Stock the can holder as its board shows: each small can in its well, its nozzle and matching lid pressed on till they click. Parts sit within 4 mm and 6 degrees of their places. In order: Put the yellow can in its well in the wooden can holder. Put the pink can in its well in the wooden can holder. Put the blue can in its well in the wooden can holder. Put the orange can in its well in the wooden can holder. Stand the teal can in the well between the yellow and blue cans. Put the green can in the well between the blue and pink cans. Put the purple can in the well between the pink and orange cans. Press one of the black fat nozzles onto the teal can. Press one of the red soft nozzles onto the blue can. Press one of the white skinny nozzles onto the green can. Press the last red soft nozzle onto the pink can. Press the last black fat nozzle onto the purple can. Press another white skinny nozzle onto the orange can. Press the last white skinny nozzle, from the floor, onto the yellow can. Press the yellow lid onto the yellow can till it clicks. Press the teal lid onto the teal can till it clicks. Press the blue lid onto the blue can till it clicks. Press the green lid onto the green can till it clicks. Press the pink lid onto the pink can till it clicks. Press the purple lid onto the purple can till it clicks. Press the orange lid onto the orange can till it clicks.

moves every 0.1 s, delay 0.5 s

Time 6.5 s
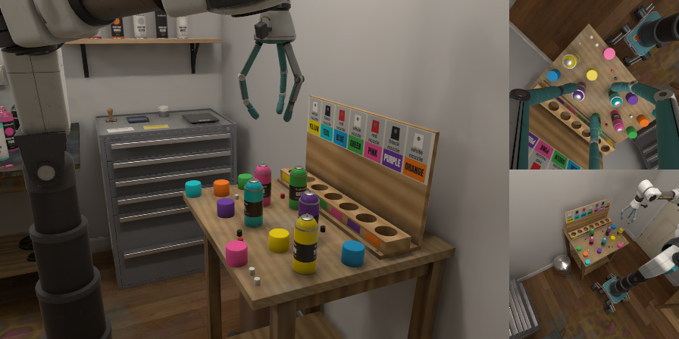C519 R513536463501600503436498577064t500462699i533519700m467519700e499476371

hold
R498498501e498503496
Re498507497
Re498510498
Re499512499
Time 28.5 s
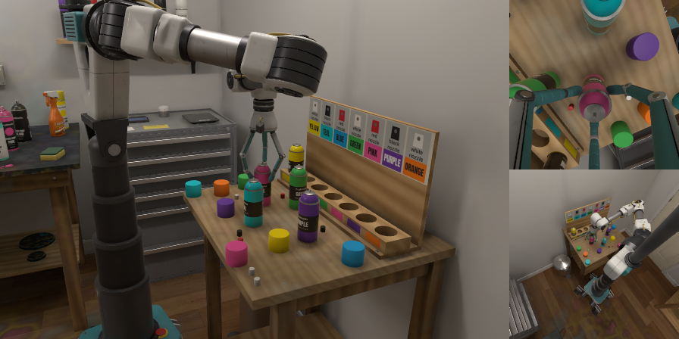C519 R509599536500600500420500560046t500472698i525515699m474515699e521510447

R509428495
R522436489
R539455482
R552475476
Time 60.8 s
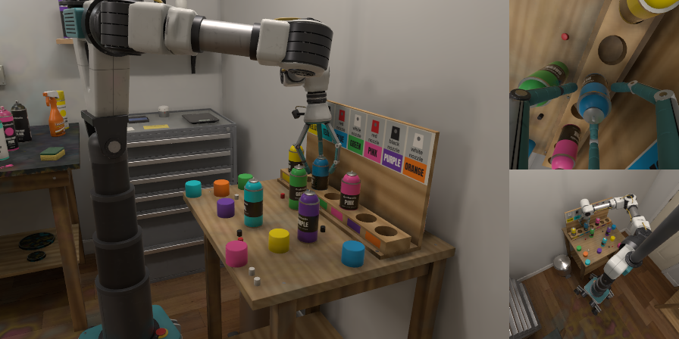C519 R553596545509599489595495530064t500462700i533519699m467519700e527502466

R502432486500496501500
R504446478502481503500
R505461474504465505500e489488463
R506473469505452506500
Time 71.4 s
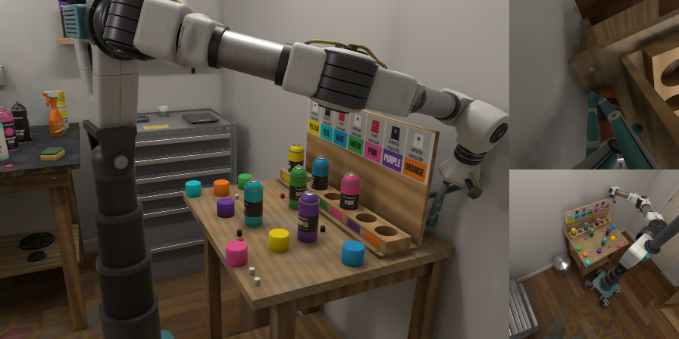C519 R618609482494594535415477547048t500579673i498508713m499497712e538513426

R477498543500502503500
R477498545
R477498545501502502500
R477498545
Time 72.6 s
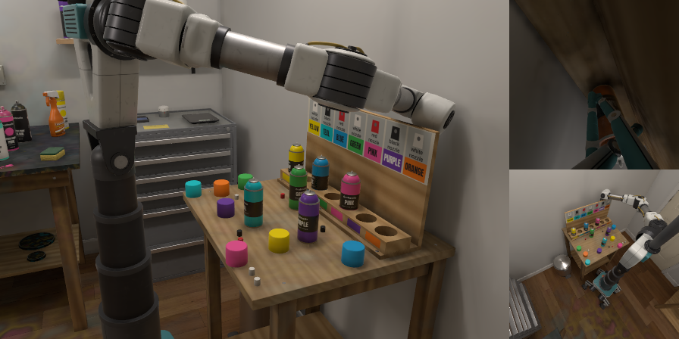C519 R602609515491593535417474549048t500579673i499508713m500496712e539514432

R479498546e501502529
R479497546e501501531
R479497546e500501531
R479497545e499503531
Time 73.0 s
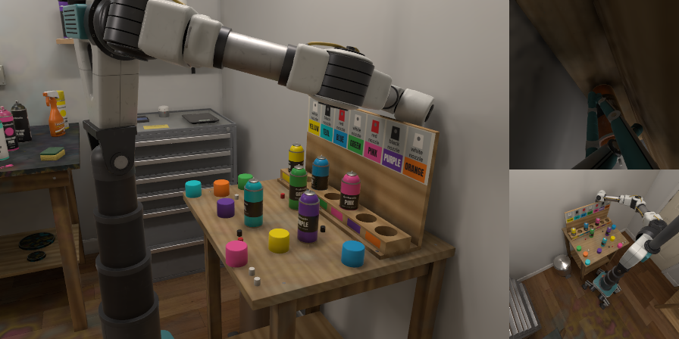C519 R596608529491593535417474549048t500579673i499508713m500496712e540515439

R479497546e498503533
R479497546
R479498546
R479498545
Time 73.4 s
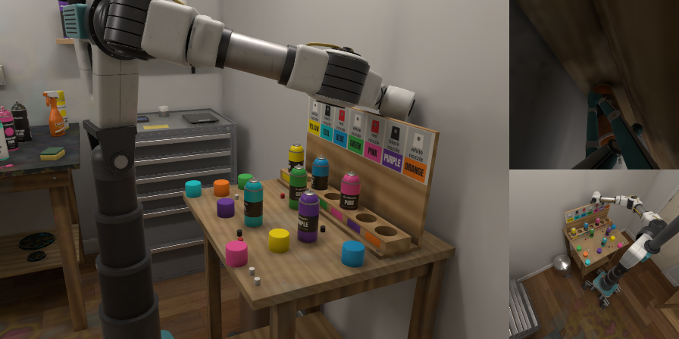C519 R590608543491593535417474549048t500579673i499508713m500496712e541516447

R479498545
R479498545
R479498546e491501541
R479498546
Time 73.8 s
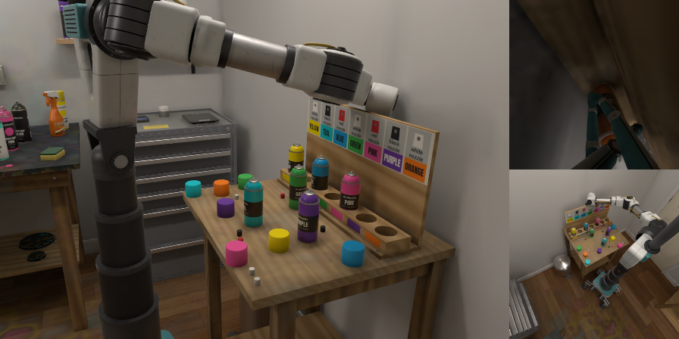C519 R584608558491593535417474549048t500579673i499508713m500496712e540516457

R480498545
R481498543
R482498540
R484498534
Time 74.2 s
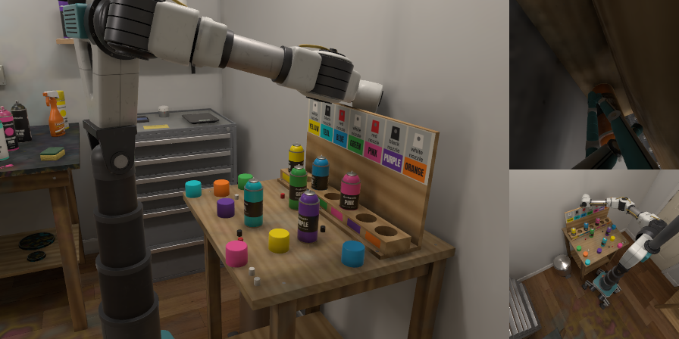C519 R578607572491593535417474549048t500579673i499508713m500496712e538517468

R486499528
R490499518
hold
hold
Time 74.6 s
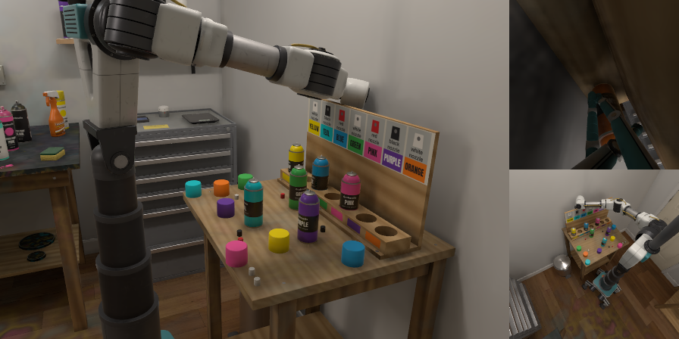C519 R572607586491593535417474549048t500579673i499508713m500496712e534517481

hold
hold
R499492498i498498499
R500483496
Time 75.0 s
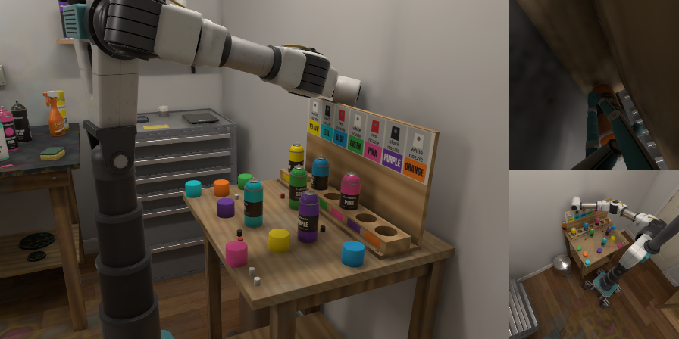C519 R568607595491593535417474549048t500579673i499507713m500496712e530518490

R501468496i498498499e509483492
R500456497e510477490
R499445499e510472491
R497439499e510469493
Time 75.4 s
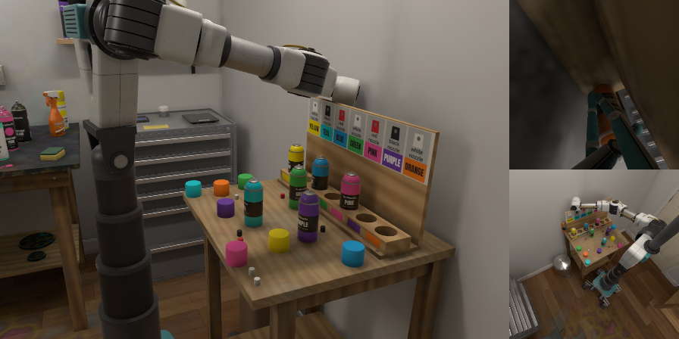C519 R568607595491593535417474549048t500579673i499508713m500496712e530518491

R498435500
R498434499
R498433500
R498433500
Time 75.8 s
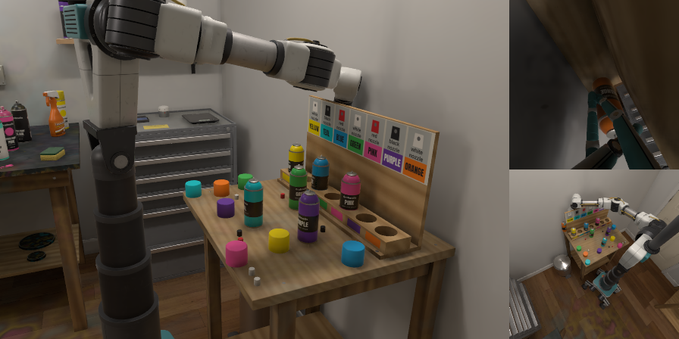C519 R569598594492593535417474549048t500579673i498508713m500496712e533514488

R497433500e502468503
R498434500e500468503
R498434500
R497436499499500500500
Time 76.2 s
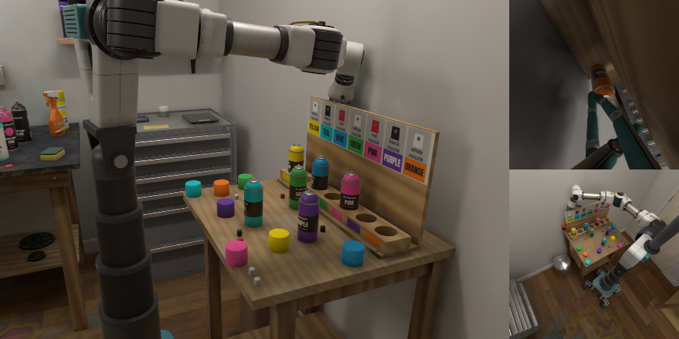C519 R569578594492593535417474549048t500579673i498508713m500496712e536504485

R489443498495499499500
R480454495491499498500e493468515
R470469493485498496500
R464480491482498495500
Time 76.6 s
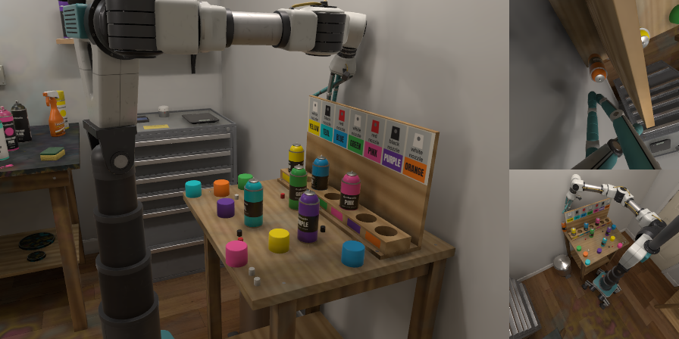C519 R568557594491593535417474549048t500579673i498508713m500496712e537494484

R461488490480498494500
R463492490480498494500
R468494491483499495500
R475495493487499496500
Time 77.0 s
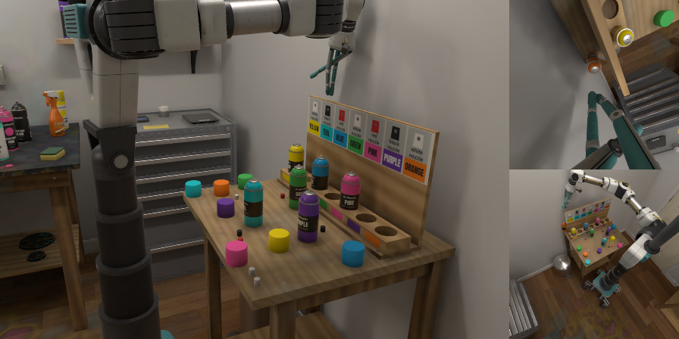C519 R565541593492595530416477550048t500579673i498508713m500496712e536485486

R484497495491499498500
R491498497
R496499499498500500500
R498499499
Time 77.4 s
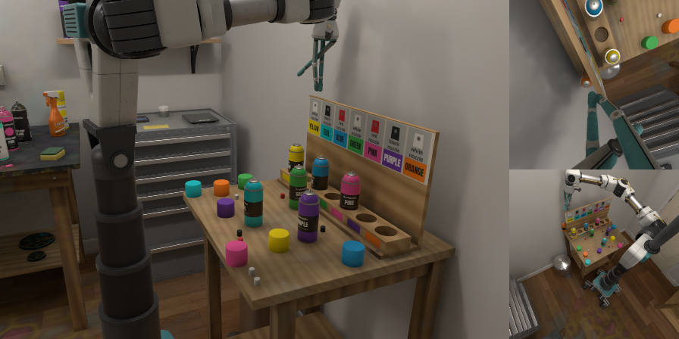C519 R555537588498600510414493551048t500579673i498508713m500496712e532477492

hold
hold
hold
hold
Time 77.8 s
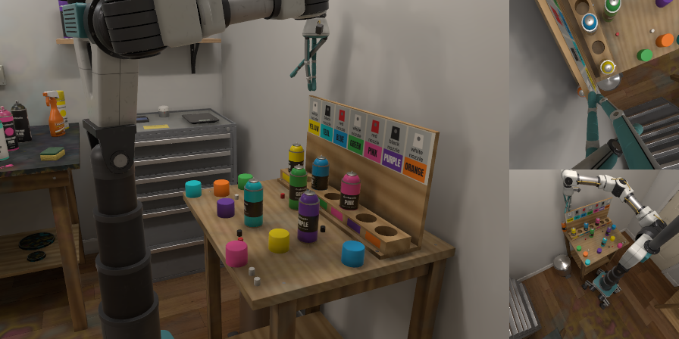C519 R550536586500600500414500551048t500579673i498508713m500496712e529475497

Rt500492506i503500500m496505501
Rt500455529i525511502m475518503
Rt500409539i556526498m448533499
Rt500375526i565530492m439537493
Rt500383499i558528485m443534485
hold
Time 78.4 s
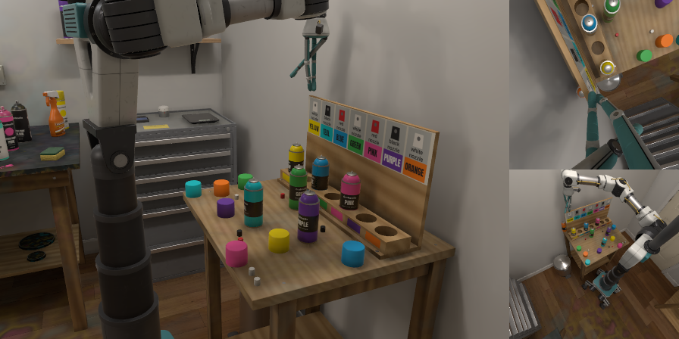C519 R550536586500600500414500551048t500579673i498508713m500496712e529475497

Rt500464488
Rt500487494
hold
R498497500t500504499i496498499m504497499
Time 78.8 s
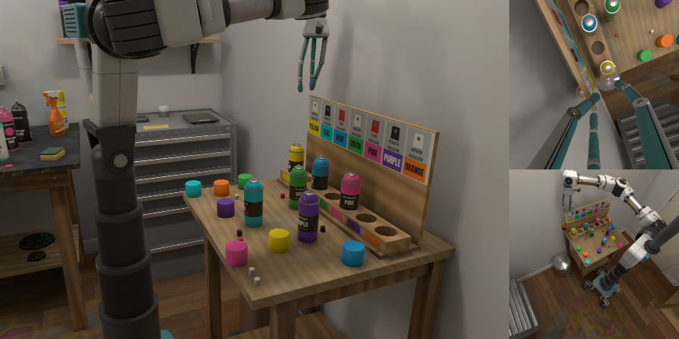C519 R550536586500600500414500551076t500482714i550531712m451528712e529475497

R498495500t500511500i491495500m509494500
R497494500t500512500i490494500m510494500
Rt500512500i490494500m510495500
Rt500511500i490494500m510495500
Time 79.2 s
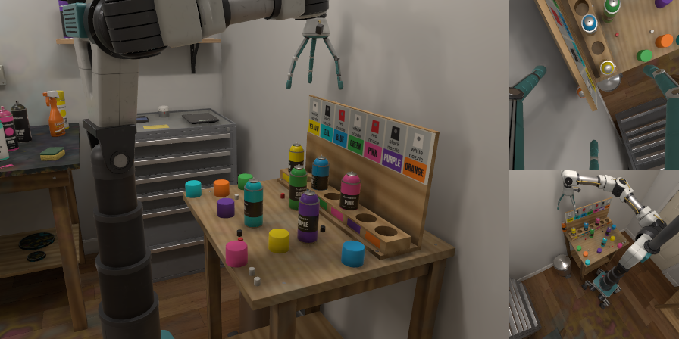C519 R550536586500600500414500551175t500405700i583548700m417548700e529475497

Rt500511500i490495500m509495500
Rt500511500i490494500m509494500
Rt500511500i490494500m509494500
Rt500511500i490494500m510494500
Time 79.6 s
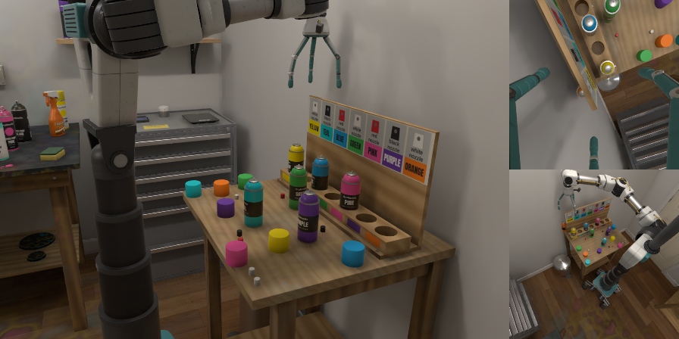C519 R550536586500600500414500551158t500415700i574543700m426542700e529475497

Rt500511500i490494500m510495500
Rt500512500i490494500m510495500
Rt500512500i490494500m510494500
Rt500512500i490494500m510494500
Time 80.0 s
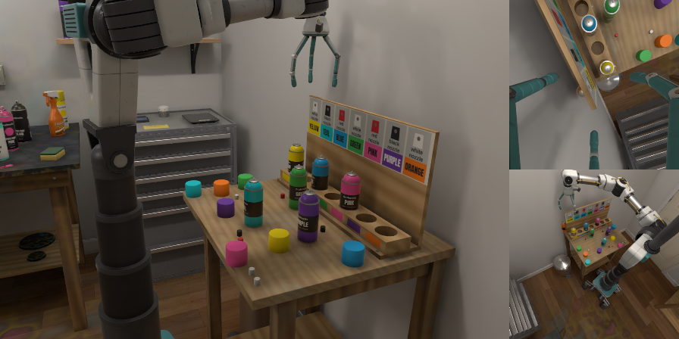C519 R550535586500600500414500551128t500430700i561535700m438536700e529474497

Rt500512500i490494500m510494500
Rt500505500i490495500m510494500 B500502500
Rt500505500i495498500m504497500 B502511500
R498499501t500504500i497498500m504498500 B505526500
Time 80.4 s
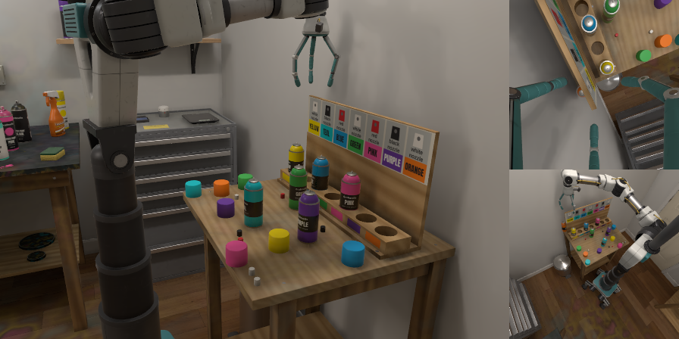C519 R550535586500600500414500551098t500445700i548527700m451528700e529474497

Rt500506499i494496499m506497499 B509541499
Rt500501500i499499500m501500500 B511551499
Rm501500500 B511555500
Rm499501500 B510551500
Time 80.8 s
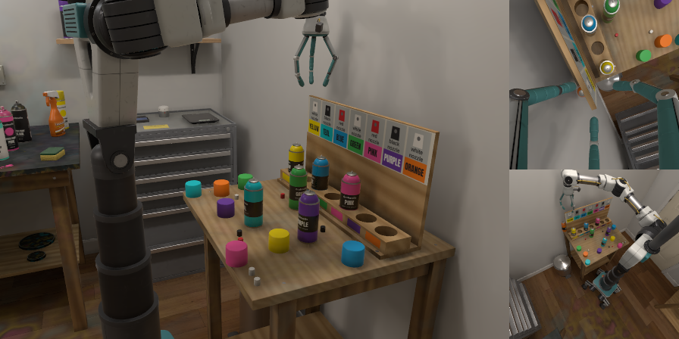C519 R550535586500600500414500551069t500460700i535520700m464521700e529474497

B508540500
B505524500
B502508500
hold
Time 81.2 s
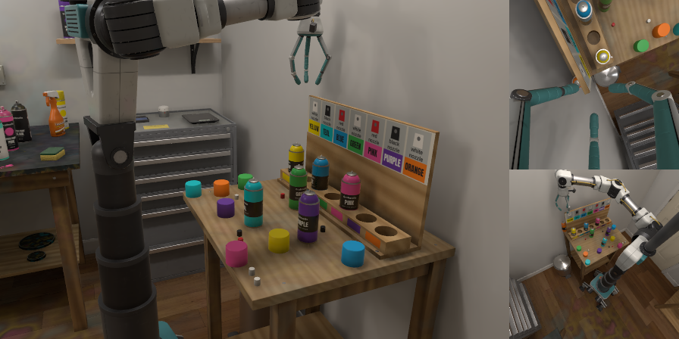C519 R545535599500600500414500551057t500465699i529517699m470518699e522474513

hold
hold
hold
hold
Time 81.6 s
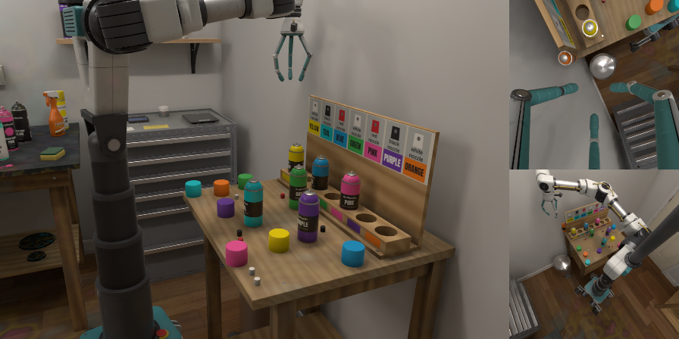C519 R534535620501600499414502551060t500463700i531518700m469518699e515474528

hold
hold
hold
hold
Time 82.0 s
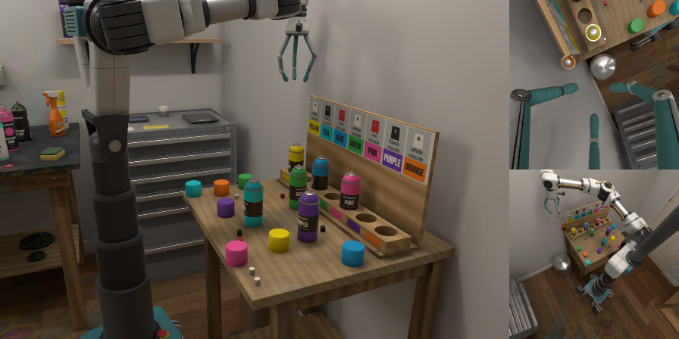C519 R538535615500600501414500551060t500463700i531518700m469518699e517474525

R499499499500501500500 B500500500
R498501500500507499500
R497505501499515499500
R497513501499528498500
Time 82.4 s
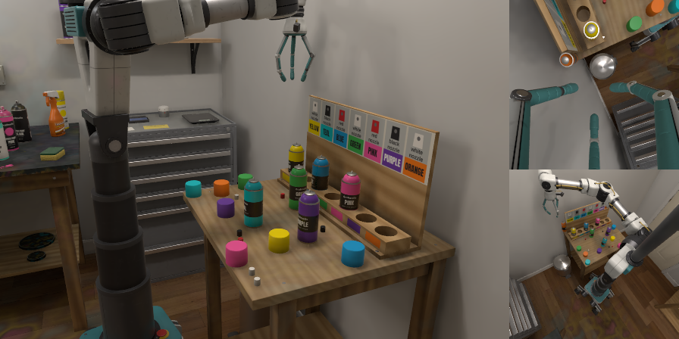C519 R536535618500600500414500551060t500463700i531518700m469518699e515474528

R498521500499539497500
R498528500499547496500e500509502
R498531500500552495500
R497532501500554494500
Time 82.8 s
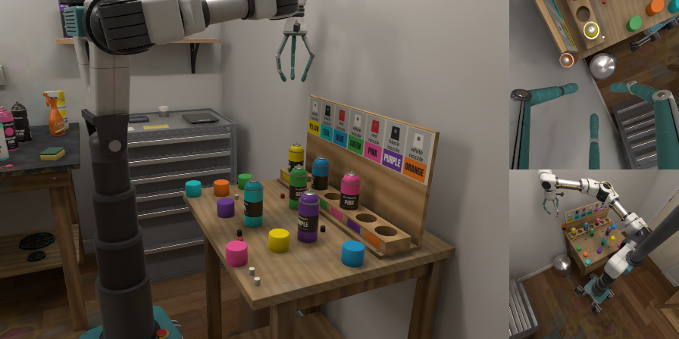C519 R536535617500600500415500553060t500463700i531518700m469518699e515474528

R497533500501554494500
R497533500501554494500
R497533500502554494500e499513506
R497533500502555493500
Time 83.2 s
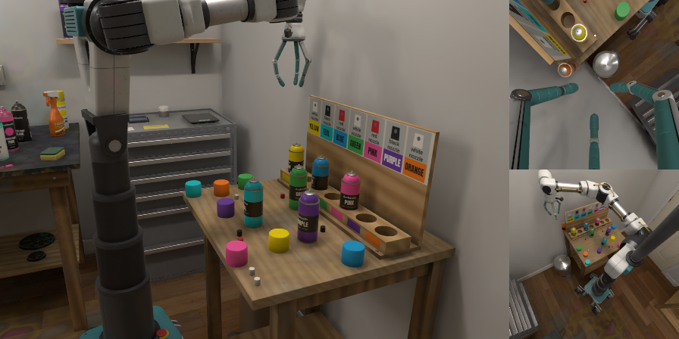C519 R536541617503600498439503579060t500463700i531518700m469518699e515477529

R497533501503555493500
R498532501504555492500
R498532500504554492500
R498532500505552492500e497514508
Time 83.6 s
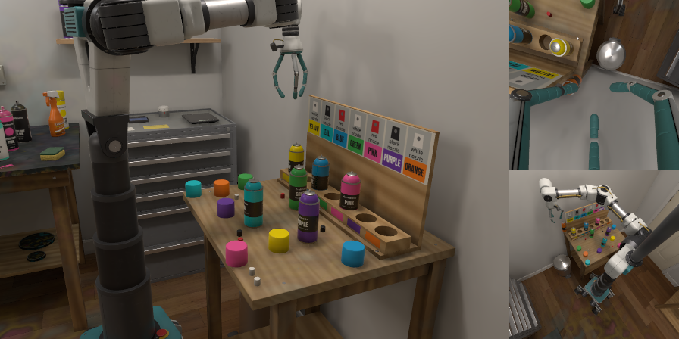C519 R536552617507600496493505600060t500463700i531518700m469518699e516481529

R498529500505549492500e497513506
R498524500504541493500
R497517500503531495500
R498511500502519497500
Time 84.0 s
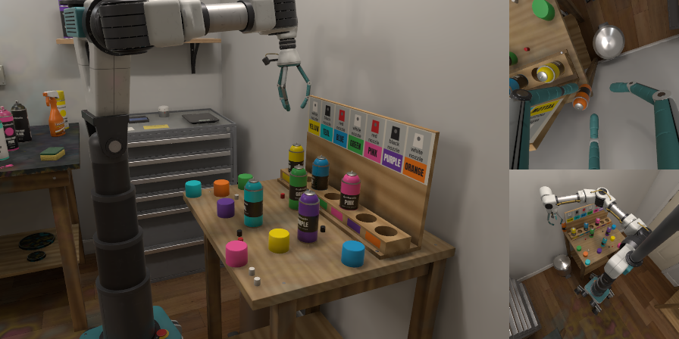C519 R536562617511599493551501586060t500463700i531518700m469518699e515485531

hold
hold
hold
hold
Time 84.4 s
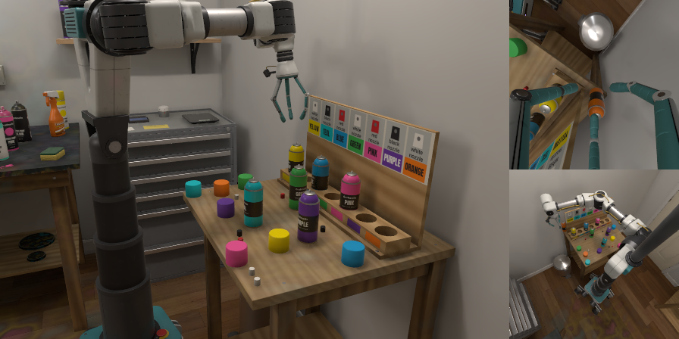C519 R536572617515598490588492548060t500463700i531518700m469518699e514489533

hold
hold
hold
R499499499
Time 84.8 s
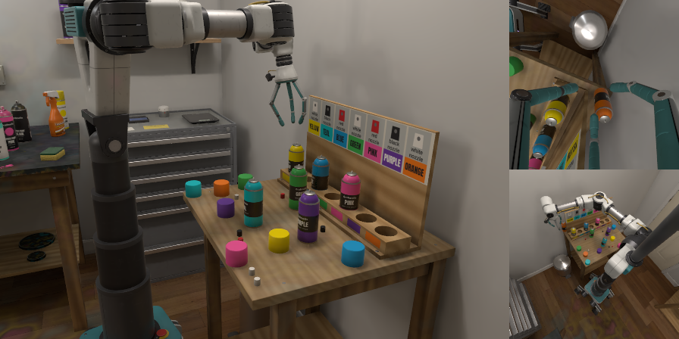C519 R536575617515598490594489532060t500463700i531518700m469518699e514491534

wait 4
R508502498
R518505496
R530510492
R537512489
R539513485
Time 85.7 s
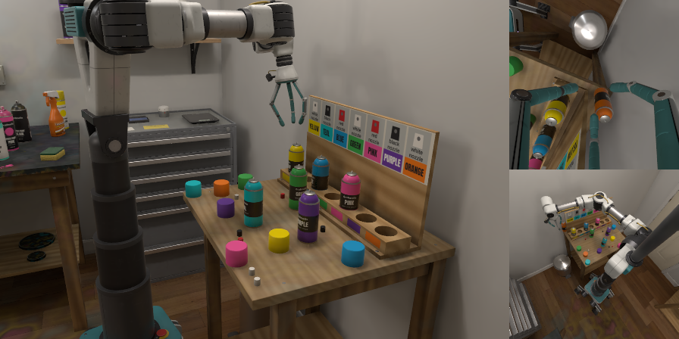C519 R537575617515598490594489532060t500463700i531518700m469518699e514491533

R537512483
R533512481e504506492
R529510480e505504489
R524508481
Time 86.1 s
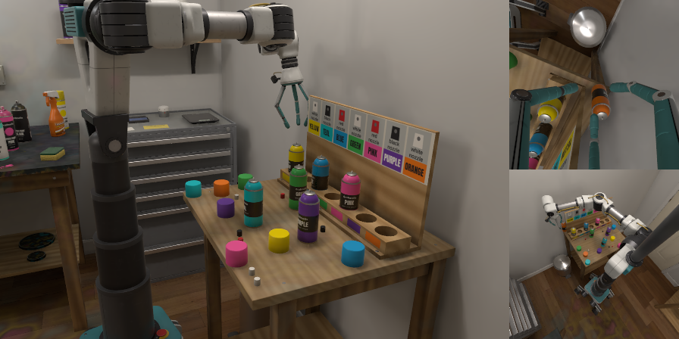C519 R543577615515598490594489532060t500463700i531518700m469518699e514492533

R519506483
R512504488
hold
hold
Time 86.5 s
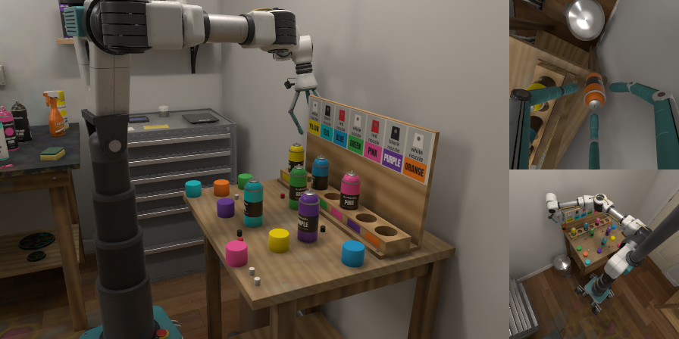C519 R555582610515598490594489532060t500463700i531518700m469518699e515495531

hold
hold
R497508500
R497518500500500499500
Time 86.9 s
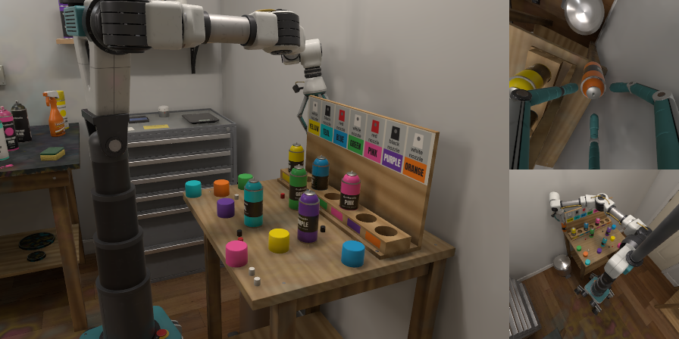C519 R561584605515598490594489532060t500463700i531518700m469518699e517496528

R497528500
R498534500
R499533500
R499530499
R499519500
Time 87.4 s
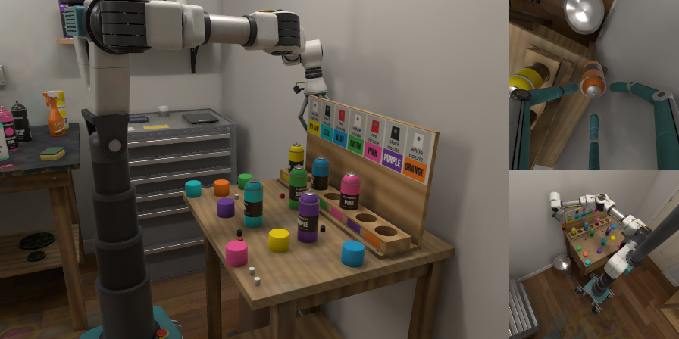C519 R562585605515598490594489532060t500463700i531518700m469518699e518496527

R498510500
hold
hold
hold
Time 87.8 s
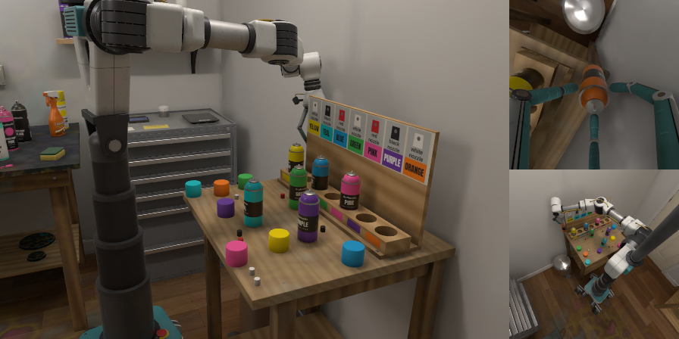C519 R562596605516598490594488532060t500463700i531518700m469518699e516502528

Rt500503500i497499500m502498500
Rt500505500i495497500m504497500
Rt500505500
Rt500506500i495497500m504498500
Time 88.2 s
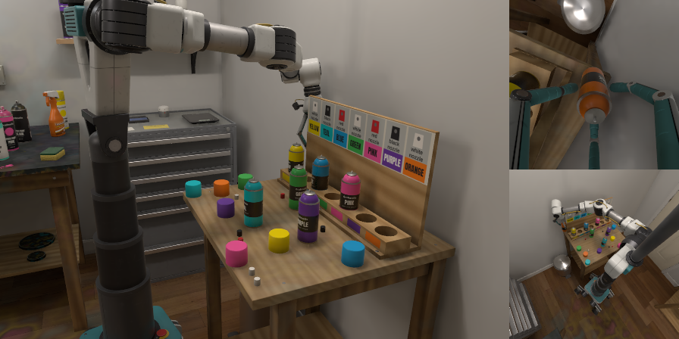C519 R562600605516598490594488532060t500463700i531518700m469518699e515506529

Rt500501500i495497500m504498500
Ri500500499m504498500
Rt500509498i491494497m509495498
Rt500518495i481489494m518490494
Rt500524493i472484491m526485491
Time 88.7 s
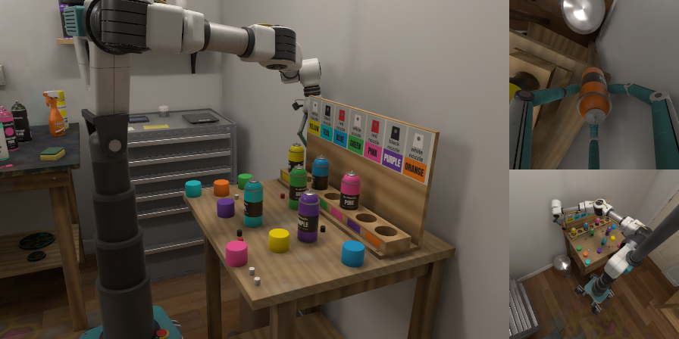C519 R561600605516598490594488532051t500469700i527516700m472516699e515506529

Rt500522494
Rt500520494i472483490
Ri473482490
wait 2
R494490505
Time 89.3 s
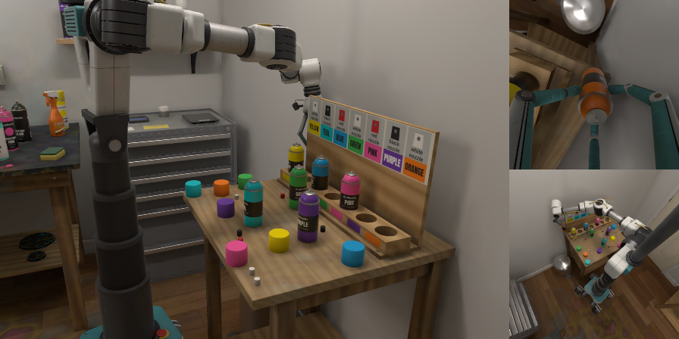C519 R562600605516598490594488532046t500472699i526516699m475515699e515506529

R488482512
R477477525e489489521
R466475534e484488528
R457470533e487483524
R451463524
R451454506
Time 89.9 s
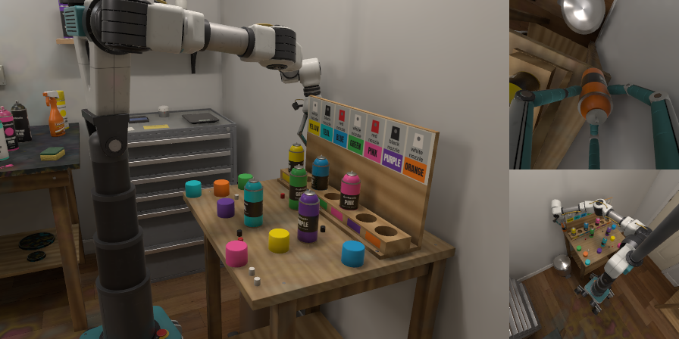C519 R561599605516598490594488532046t500472698i526516699m475515699e515506529

R452449490
R454445479
R455444474e517467469
R459445469e515466468
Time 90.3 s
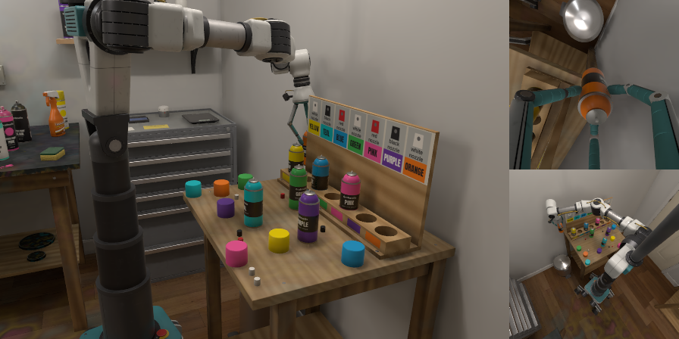C519 R551591615516598490594488532046t500472698i526516699m475515699e512501535

R465448462e515467463
R481459451t500520495m526485490e517474454
R498471441e519483445
R514483434e519491437
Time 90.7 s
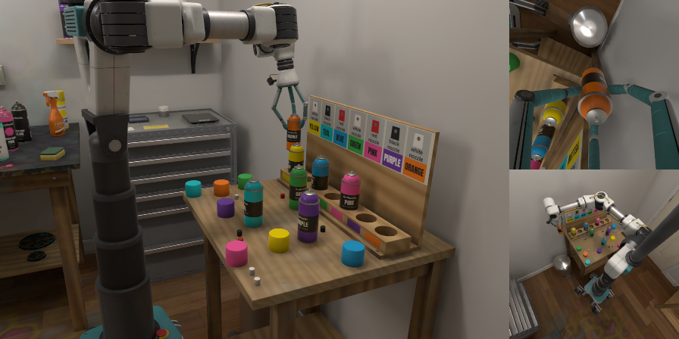C519 R536576613517598490594487532046t500471698i526516699m475515699e516492530

R523491432e517497433
R527495432e513498433
R528497432
R528497433
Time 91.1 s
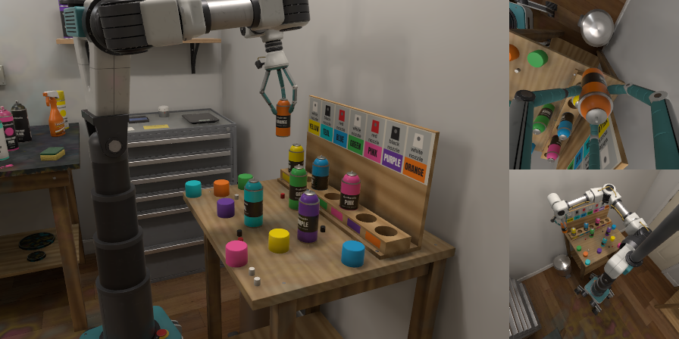C519 R527561601517598491594487532046t500471699i526515699m475515699e521481518

R528497433
R528496433
R528496433e495504435
R529496433e491502435
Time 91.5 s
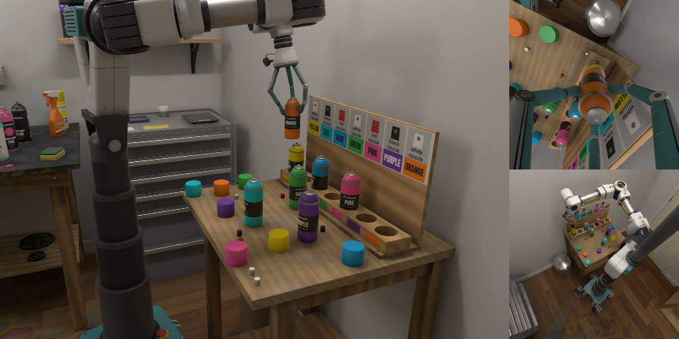C519 R535558579516598490594488532046t500471699i526515699m475515699e527479497

R529497433e488503437
R529497432e485506438
R528497432e483507442
R528497432i472484490m525485491e481509445
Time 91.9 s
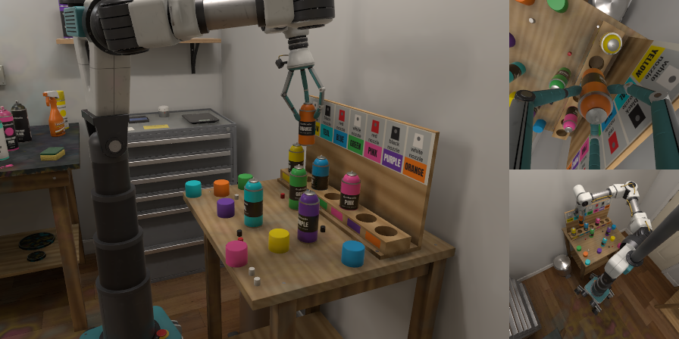C519 R544558558516598490594488532046t500471699i526515699m475515699e529480476

R528497433e479507448
R529497433
R529496433
R528497432
